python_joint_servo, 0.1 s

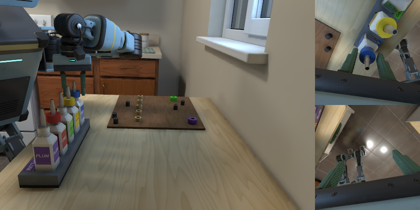R joints 152 62 -77 124 -56 112 -110, 358 -279 1041, 0 0 -100, 0 -100 0, 110. L joints 127 40 -72 128 104 -103 -122, 383 146 923, 0 -1 -100, -54 -84 0, 44. Torso joints 293. Base. Camera 1062 -317 1153, -56 76 -32, 80 60 4
right.servo_j([2.659, 1.085, -1.351, 2.163, -0.980, 1.954, -1.919])
right.gripper.move(0.110)
left.servo_j([2.221, 0.699, -1.263, 2.238, 1.818, -1.805, -2.136])
left.gripper.move(0.044)
torso.move(0.293)
base.move(0.000, 0.000, 0.000)

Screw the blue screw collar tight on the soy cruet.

left.servo_j([2.290, 0.713, -1.339, 2.240, 1.838, -1.749, -1.976])
